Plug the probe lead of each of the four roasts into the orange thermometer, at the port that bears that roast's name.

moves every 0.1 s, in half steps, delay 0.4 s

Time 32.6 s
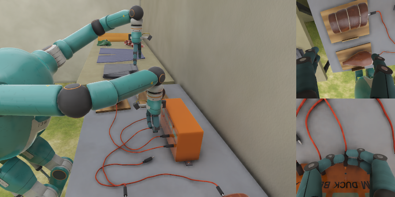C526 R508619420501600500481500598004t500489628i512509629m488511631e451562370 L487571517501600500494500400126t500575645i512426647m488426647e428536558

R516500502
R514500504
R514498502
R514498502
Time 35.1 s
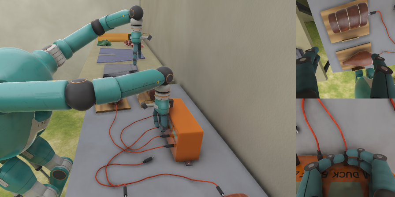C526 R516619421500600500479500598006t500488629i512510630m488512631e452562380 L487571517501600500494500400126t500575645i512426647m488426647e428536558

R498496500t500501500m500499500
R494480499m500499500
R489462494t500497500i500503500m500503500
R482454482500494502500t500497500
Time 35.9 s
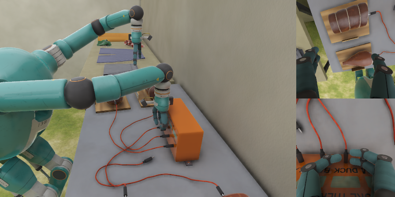C526 R515615420501600500479500598018t500482630i512517631m488517631e452560379 L487571517501600500494500400126t500575645i512426647m488426647e428536558

R470502407500466502500e469498413
R469514409500470502500e464506417
R472526418500476500500e465508427
R480532439500486500500
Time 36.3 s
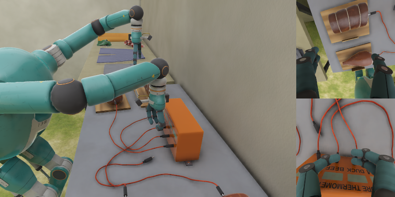C526 R509609408501600500464500593023t500479630i512520631m488520631e449557363 L487571517501600500494500400126t500575645i512426647m488426647e428536558

R487530462500494502500
R496516483
R499506494
hold
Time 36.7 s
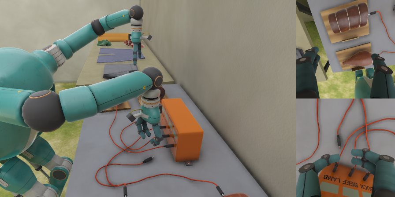C526 R503612389501600500444501583023t500479630i512520631m488520631e442558345 L487571517501600499494500400126t500575645i512426647m488426647e428536558

hold
R500516500t500502500m500499500
R500532498i500498500m500498500
R501540496
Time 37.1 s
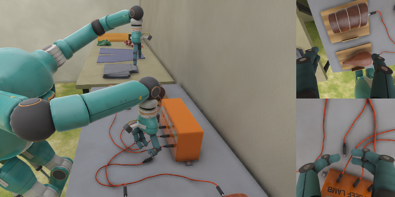C526 R501616384500600500442500581023t500479630i512520631m488520631e439560341 L487571517501600500494500400126t500575645i512426647m488426647e428536558

R501538496
R498536498
R500528500
R500524500
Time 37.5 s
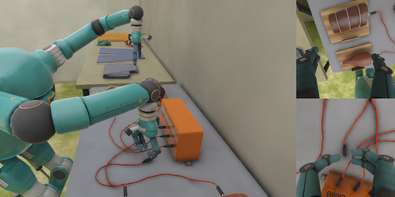C526 R501619383500600500442500581022t500481630i512520631m488519631e439561341 L487571517501600500494500400126t500575645i512426647m488426647e428536558

R500518500
R500512500
hold
hold
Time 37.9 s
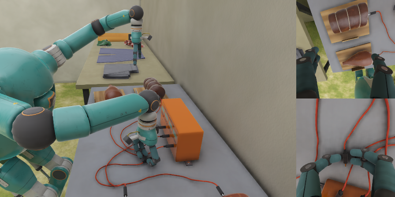C526 R501627383500600500442500581020t500481630i512518631m488518631e439565340 L487571517501600500494500400126t500575645i512426647m488426647e428536558

Rt500503500i500496500m500497502
Rt500504499i500495500m500496501
Ri500495500
Rt500504500i500495500m500496501
Rt500503500i500495500m500496501
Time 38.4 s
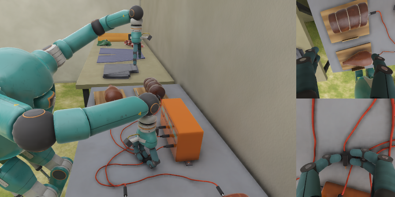C526 R501629383500600500442500581019t500481630i512518631m488517629e439566340 L487571517501600500494500400126t500575645i512426647m488426647e428536558

Rt500503500i500495500m500501501
Rt500504500i500495500
R501506496t500500499i500499499m500499500
Rt500503498i500497498m500496500
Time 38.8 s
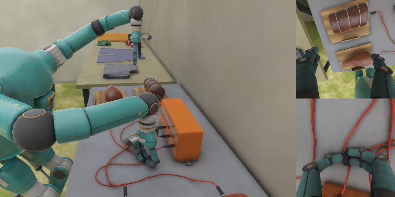C526 R501629383500600500442500581010t500486629i512512631m488514630e439566340 L487571517501600500494500400126t500575645i512426647m488426647e428536558

Rt500505496i500495497m500494499
Rt500506496
hold
Rm500495499
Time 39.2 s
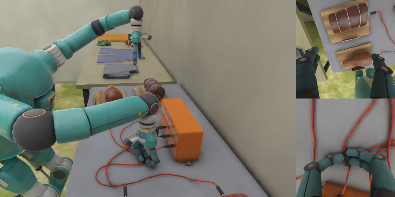C526 R501629383500600500442500581008t500487630i512509631m488514629e439566340 L487571517501600500494500400126t500575645i512426647m488426647e428536558

hold
hold
R501498496t500509495i500492496m500492497
R501490496t500512492i500489493m500489495
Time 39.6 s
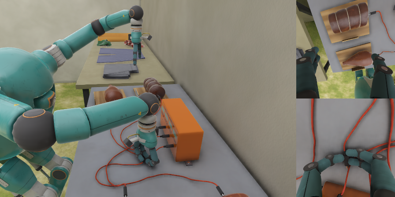C526 R501629383500600500442500581005t500488628i512509630m488513629e439566340 L487571517501600500494500400126t500575645i512426647m488426647e428536558

R500480498500500500500t500513492m500489495
R500470500i500489494m500489495
R500466500i500489494e500478502
R500470500t500513492
R500484500i500488493m500489494
